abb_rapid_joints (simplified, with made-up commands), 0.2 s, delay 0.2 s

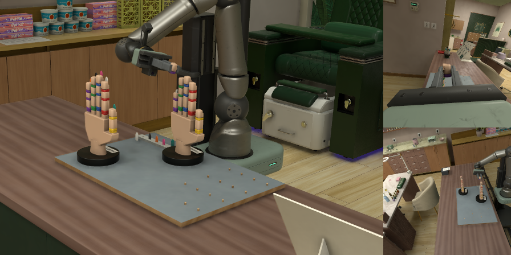R joints 128 1 14 124 75 104 -141, 113 -342 279, 100 -7 -6, -5 -97 23, 18. Torso joints 318. Base. Camera 1435 -1541 670, -68 66 -30, 69 72 3
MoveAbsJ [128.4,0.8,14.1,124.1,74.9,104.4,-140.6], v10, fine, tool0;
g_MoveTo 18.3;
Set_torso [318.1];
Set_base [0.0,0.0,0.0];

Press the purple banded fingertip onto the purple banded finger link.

MoveAbsJ [130.7,5.6,16.9,134.0,81.8,106.9,-141.3], v200, fine, tool0;
g_MoveTo 0.3;
